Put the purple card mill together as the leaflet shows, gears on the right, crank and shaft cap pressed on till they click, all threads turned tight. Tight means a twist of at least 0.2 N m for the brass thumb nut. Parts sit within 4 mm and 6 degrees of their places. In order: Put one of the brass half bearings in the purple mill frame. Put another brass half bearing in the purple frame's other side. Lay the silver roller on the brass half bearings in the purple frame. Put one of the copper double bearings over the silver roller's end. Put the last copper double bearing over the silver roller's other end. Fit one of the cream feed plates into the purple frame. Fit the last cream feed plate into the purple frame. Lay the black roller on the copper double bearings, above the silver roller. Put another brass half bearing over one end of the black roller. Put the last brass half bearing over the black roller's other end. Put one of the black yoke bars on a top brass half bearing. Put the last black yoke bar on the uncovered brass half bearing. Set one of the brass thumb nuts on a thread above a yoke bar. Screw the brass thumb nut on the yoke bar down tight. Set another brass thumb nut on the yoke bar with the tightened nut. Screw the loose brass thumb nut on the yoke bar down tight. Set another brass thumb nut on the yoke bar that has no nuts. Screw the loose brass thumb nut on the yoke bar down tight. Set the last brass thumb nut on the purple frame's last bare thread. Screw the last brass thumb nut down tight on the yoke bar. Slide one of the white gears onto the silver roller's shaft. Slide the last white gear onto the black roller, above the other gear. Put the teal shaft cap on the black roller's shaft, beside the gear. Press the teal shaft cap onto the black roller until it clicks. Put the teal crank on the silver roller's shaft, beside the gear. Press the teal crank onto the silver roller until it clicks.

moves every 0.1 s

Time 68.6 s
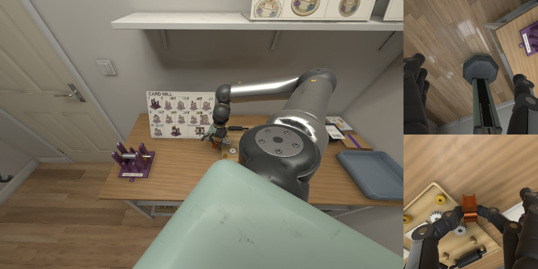C547 R515653368497600502417496556015t500482644i523578645m500514646r477584643e586555347 L361586273500600499560500580126t500576645i523426647m500426647r477426647e392503205 E446548

R439488479500492500500
R439485481500492500500
R439482484500492501500e445503529
R440480487500492501500e443499524
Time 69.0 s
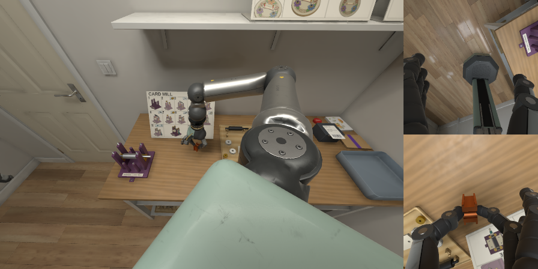C547 R492648361496600502412496547015t500482644i523578645m500514646r477584643e565558360 L361586273500600499560500580126t500576645i523426647m500426647r477426647e392503204 E446548

R441477489500493500500e439490521
R441476489499492500500e436478516 Le500500503
R440475492500492500500e437467510
R442475492501492500500e437461502
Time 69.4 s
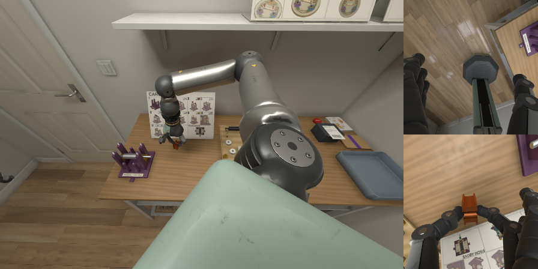C547 R463637357497600501406497535015t500482644i523578645m500514646r477584643e538550367 L361586273500600499560500580126t500576645i523426647m500426647r477426647e392503204 E446548

R441474492501492501500e438460495
R442475492500493501500e439462488
R442475492500493500500e440470484
R442475492500492500500e444481482
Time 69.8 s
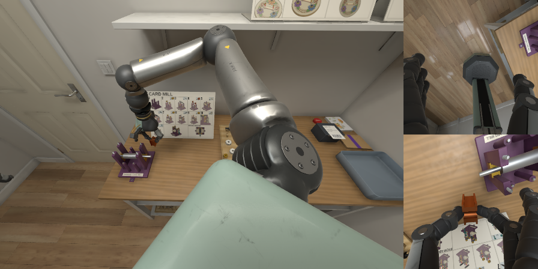C547 R437626355497600501403497524015t500482644i523578645m500514646r477584643e512533363 L361586273500600499560500580126t500576645i523426647m500426647r477426647e393503204 E446548

R442475492500492501500e445487479
R442475492500492501500e446489475
R442475492501492501500e445491470
R443479492501492501500e444491463
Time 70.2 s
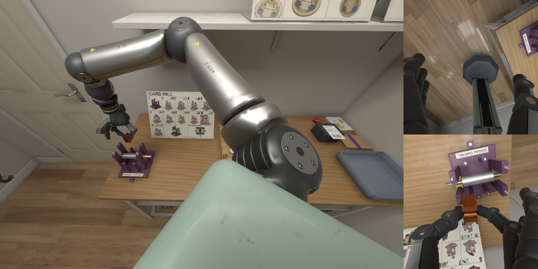C547 R411616352496600500401496512015t500482644i523578645m500514646r477584643e489528352 L361586273500600499560500580126t500576645i523426647m500426647r477426647e393503204 E446548

R448494493501492501500e446500462
R455509494501493501500e451512465
R469520495500494501500
R482522498500496501500
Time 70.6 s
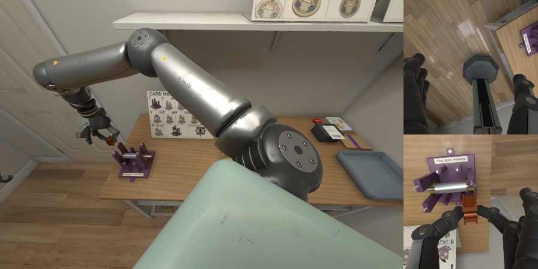C547 R394621350496600500400496502015t500482644i523578645m500514646r477584643e471531339 L361586273500600500560500580126t500576645i523426647m500426647r477426647e393503205 E446548

R494514500
hold
hold
hold
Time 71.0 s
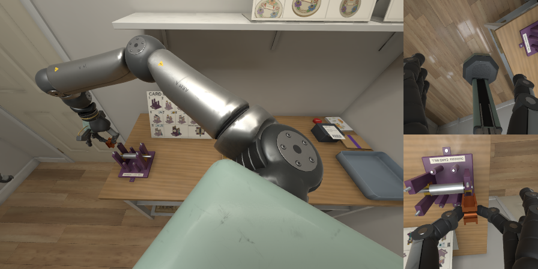C547 R392623350496600500400496502015t500482644i523578645m500514646r477584643e468533337 L361586273500600500560500580126t500576645i523426647m500426647r477426647e393503204 E446548

hold
R501500499
R502501500
hold
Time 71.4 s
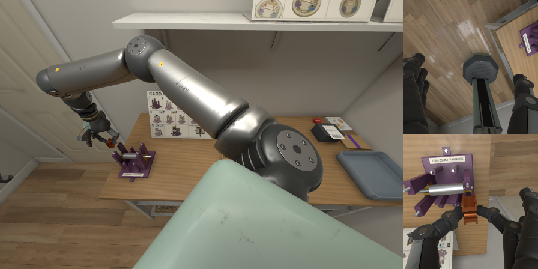C547 R392624350496600500400496502015t500482644i523578645m500514646r477584643e468534338 L361586273500600500560500580126t500576645i523426647m500426647r477426647e393503204 E446548

hold
hold
R502505499
R502512500501500499500
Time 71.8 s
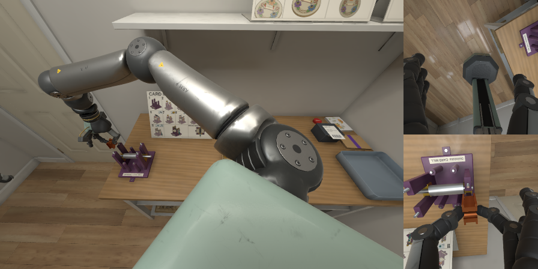C547 R392626350496600500400496502015t500482644i523578645m500514646r477584643e468534338 L361586273500600500560500580126t500576645i523426647m500426647r477426647e393503204 E446548

R503514501
R502512500
R502507500
hold
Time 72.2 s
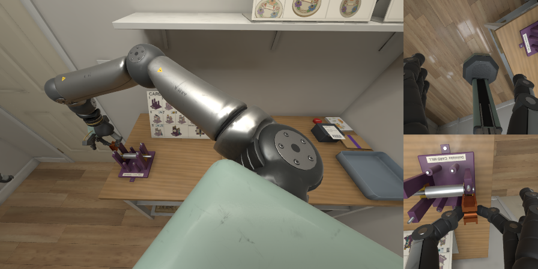C547 R393631350496600501400496502015t500482644i523578645m500514646r477584643e467538338 L361586273500600499560500580126t500576645i523426647m500426647r477426647e393503204 E446548

hold
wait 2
R502499499
R502500499
R501501499
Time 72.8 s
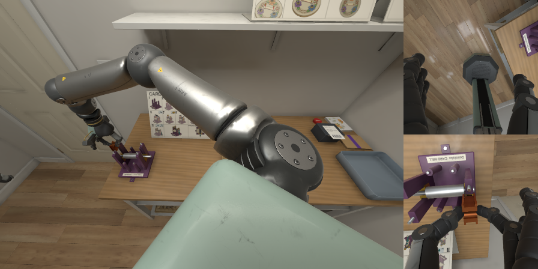C547 R393631350496600501400496502015t500482644i523578645m500514646r477584643e467538338 L361586273500600500560500580126t500576645i523426647m500426647r477426647e393503204 E446548

R501503498
R502505498
R502511499
R502519500
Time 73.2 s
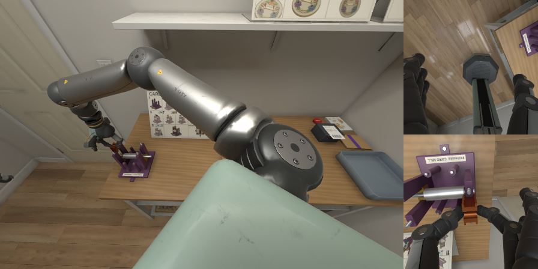C547 R392634350497600501400496502015t500482644i523578645m500514646r477584643e467540338 L361586273500600500560500580126t500576645i523426647m500426647r477426647e393503204 E446548

R502525499
R502527499
R502522499500500501500
R502515499
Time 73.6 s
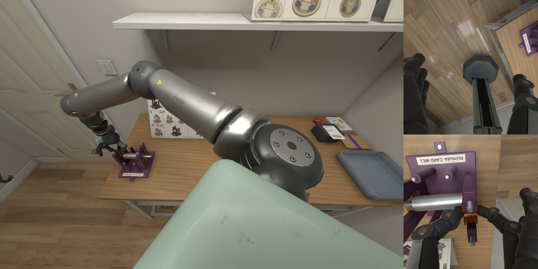C547 R393645350496600501400496502015t500482644i523578645m500514646r477584643e466547338 L361586273500600500560500580126t500576645i523426647m500426647r477426647e393503204 E446548

R502507499
hold
hold
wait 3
R502497499
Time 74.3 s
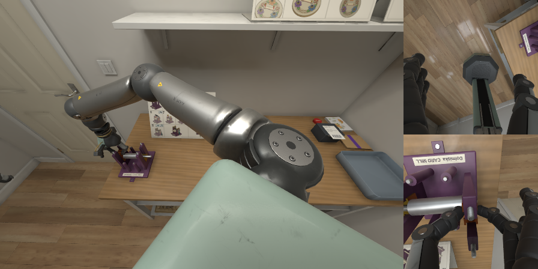C547 R392648350496600501400496502015t500482644i523578645m500514646r477585643e466548338 L361586273500600500560500580126t500576645i523426647m500426647r477426647e393503204 E446548

hold
hold
hold
R502498499500501500500t500509497m500487495r500502499
Rt500499500m500499500r500501500
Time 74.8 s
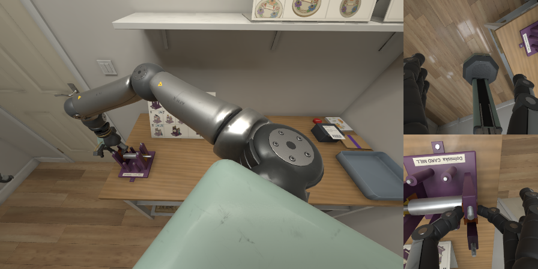C547 R393647350496600501400496503016t500482644i523578645m500515646r477585643e466548338 L361586273500600500560500580126t500576645i523426647m500426647r477426647e393503204 E446548

Rm500501500
Rt500499500
Rm500500499r500499500
R502497499t500499500i500502499m500501500r500501500
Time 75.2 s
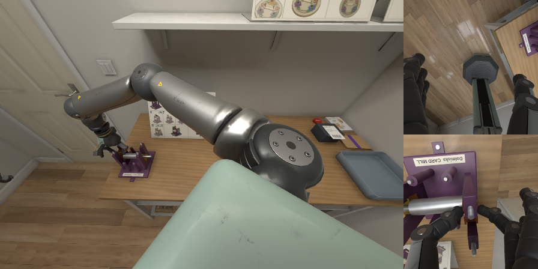C547 R392647350496600501400496503019t500480645i523578645m500517647r477584643e466548339 L361586273500600500560500580126t500576645i523426647m500426647r477426647e393503204 E446548

R502486500t500495500i500506497m500506500r500503498
R502472500t500491500i500514492m500509500r500511493e500483497
R502460500t500493500i500518489r500511492
R506454499500499500500t500497500i500515490m500504500r500513490
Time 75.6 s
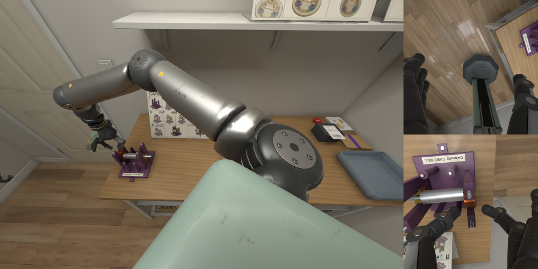C547 R393634350495600501400495502034t500473645i523592637m500525647r477594637e467541339 L361586273500600500560500580126t500576645i523426647m500426647r477426647e393503204 E446548

R522460500500498500500i500512491r500508493
R540473502500496499500i500507494r500508493
R554489508500495499500i500505496r500507494e544485531
R561501511499495500500r500506495e550491532
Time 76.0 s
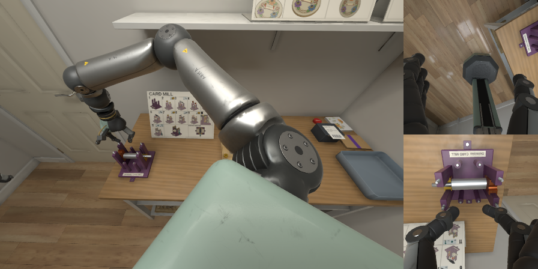C547 R411625353496600502400496496034t500473645i523602630m500525647r477599633e483531349 L361586273500600500560500580126t500576645i523426647m500426647r477426647e393503205 E446548

R561510514499494500500r500503497
R560514515499494499500r500503497
R559516515500494499500
R559516516500495500500e549507517
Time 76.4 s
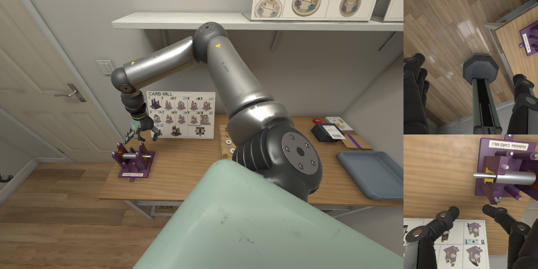C547 R437631359496600501401496487034t500473645i523602629m500525647r477602629e506531361 L361586273500600499560500580126t500576645i523426647m500426647r477426647e393503204 E446548

R560515515500495500500
R560515515500494499500e552518512
R560516516500494499500e555523509
R560516516500494499500e553518503
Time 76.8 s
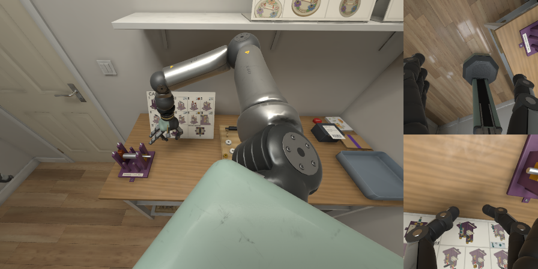C547 R463639366496600500402496479034t500473645i523602629m500525647r477603629e531538366 L361586273500600500560500580126t500576645i523426647m500426647r477426647e392503204 E446548

R559515516500494499500e554519499
R559515515500495500500e557527495
R560515515500495499500
R559515515500494499500
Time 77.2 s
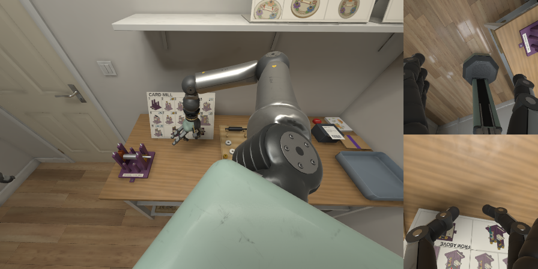C547 R488647373496600499405496470034t500473645i523602629m500525647r477603629e557549363 L361587273500600499560500580126t500576645i523426647m500426647r477426647e392503204 E446548

R560515515501494499500
R559514513501495499500e547524477
R562512509500495499500e546524474
R562509505500494499500e544516470
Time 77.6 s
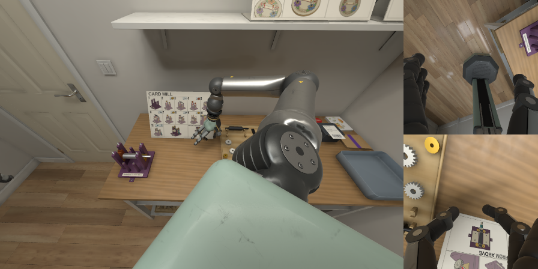C547 R515652379496600498408495462034t500473645i523602629m500525647r477603629e579559352 L361586273500600499560500580126t500576645i523426647m500426647r477426647e392503204 E446548

R562506500501494499500e540503469
R563504496501494499500e537491468
R564501492500494499500e535483465
R562499490500494500500e530483463
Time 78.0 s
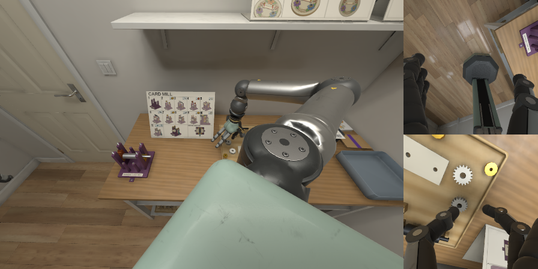C547 R542654377496600498411496454034t500473645i523602629m500525647r477603629e596557337 L361586273500600499560500580126t500576645i523426647m500426647r477426647e392503205 E446548

R562498489501494500500e528487461
R562499488500495499500e524491463
R563499487500495499500e521490463
R562499487500494499500e518491464
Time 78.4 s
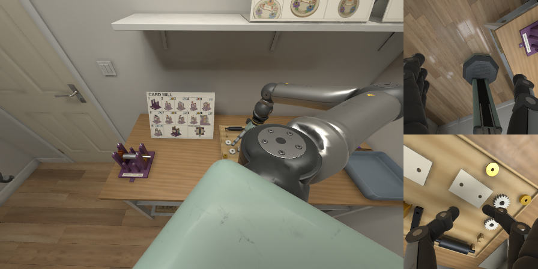C547 R569655372496600498416496446034t500473645i523602629m500525647r477603629e607552319 L360587273500600499560500580126t500576645i523426647m500426647r477426647e391504205 E446548

R563499487500494499500e514491467
R563499488500494500500e511491470
R562499488500494500500e507488477
R563499487500494499500e505491481
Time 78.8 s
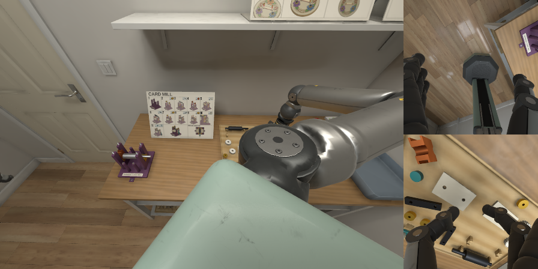C547 R597654367497600498421496439034t500473645i523602629m500525647r477603629e612547306 L360586273500600499560500580126t500576645i523426647m500426647r477426647e392503205 E446548

R561499487500495499500
R558499488500495499500
R546498490500496499500
R532498493500497500500
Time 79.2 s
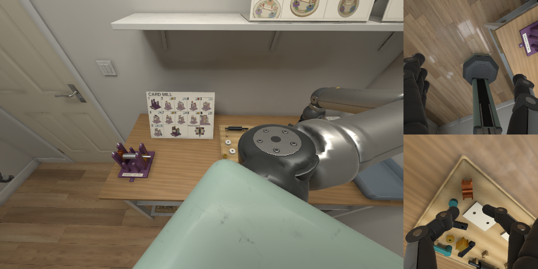C547 R619654363497600497425496434034t500473645i523602629m500525647r477603629e613544301 L360586273500600500560500580126t500576645i523426647m500426647r477426647e391503205 E446548

R517499495
hold
hold
hold
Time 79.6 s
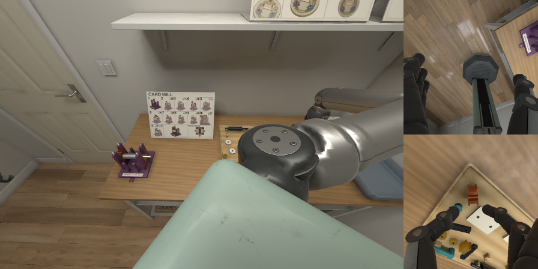C547 R622654362497600497426496433034t500473645i523602629m500525647r477603629e613543301 L360586273500600499560500580126t500576645i523426647m500426647r477426647e391503205 E446548

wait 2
R499500499
hold
R499499499
hold
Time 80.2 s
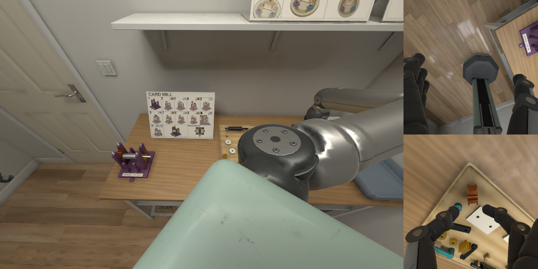C547 R621655362497600497426496433034t500473645i523602629m500525647r477603629e613543301 L360586273500600499560500580126t500576645i523426647m500426647r477426647e391503205 E446548

hold
R498508496e501507499
R496517495e502511498
R496518496501500499500e501512501
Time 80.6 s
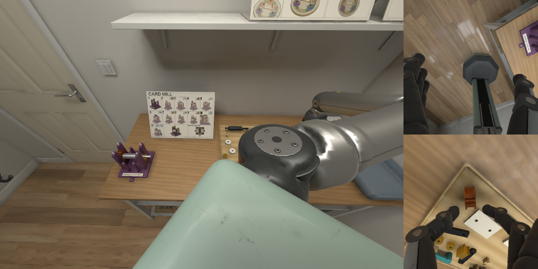C547 R620659361497600498426496433034t500473645i523602629m500525647r477603629e613546301 L360586273500600499560500580126t500576645i523426647m500426647r477426647e392503205 E446548

R498516497
R499515498
R500513498
R500511498
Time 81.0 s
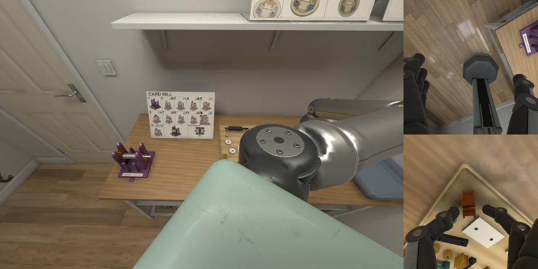C547 R620666361498600498426497433034t500473645i523602629m500525647r477603629e613549302 L360586273500600499560500580126t500576645i523426647m500426647r477426647e392503205 E446548

R500510498
R500506498
hold
hold
R500500499t500501500m500498500
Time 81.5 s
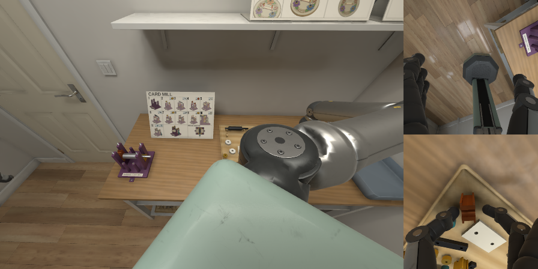C547 R620668361498600498426497433034t500473645i523602629m500525647r477603629e613551303 L360586273500600499560500580126t500576645i523426647m500426647r477426647e392503205 E446548

R501501499500501500500t500505500m500495500
Rm500495500
R500500499t500505500m500495500
Rt500505500m500495500
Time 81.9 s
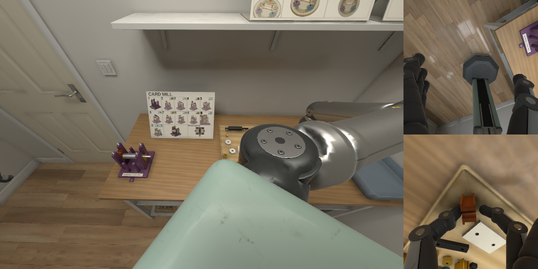C547 R620669361498600498425497434025t500478645i523602629m500520647r477603629e613551303 L360586273500600499560500580126t500576645i523426647m500426647r477426647e391503205 E446548

Rt500505500m500495500
Rt500499500m500495500
Rt500498500m500495500
Rt500501500m500499500
Rt500509498i500498501m500489496r500498502
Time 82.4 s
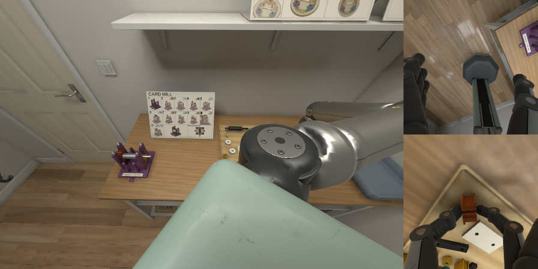C547 R620669361498600498425497434019t500479645i523602630m500516647r477603629e613551303 L360586273500600499560500580126t500576645i523426647m500426647r477426647e392503205 E446548

Rt500516495i500495504m500480491r500494505
Rt500519492i500494505m500474486
Ri500494505r500494505
R500497498t500518493i500494505m500474487r500494505
